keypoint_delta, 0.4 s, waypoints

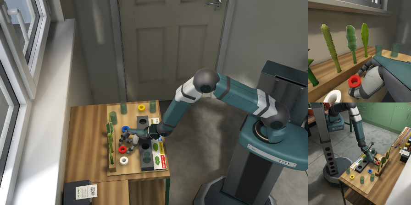R -148 1321 955, -57 69 -45, -62 0 79, 31, tips 16 15 125, 15 78 125, 6 43 74. Base. Camera 1358, 0 72 69, 100 0 0

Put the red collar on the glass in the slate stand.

R493511495505500495498500501t500499500i500501500m500500501 B500500500
